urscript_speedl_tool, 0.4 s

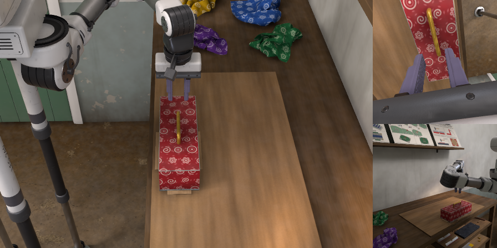R -19 812 959, -1 100 1, -100 -1 -3, 30. Base. Camera 1037, 0 69 72, 100 0 0

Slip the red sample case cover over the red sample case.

halt
